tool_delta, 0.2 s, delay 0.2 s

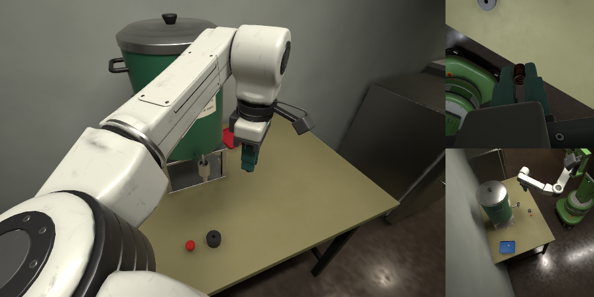R 60 314 326, 0 100 0, 40 0 92, 14. Base. Head -20 40. Camera 604, 0 64 76, 100 0 0

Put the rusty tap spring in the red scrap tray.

R492499504500500500496 B500500500
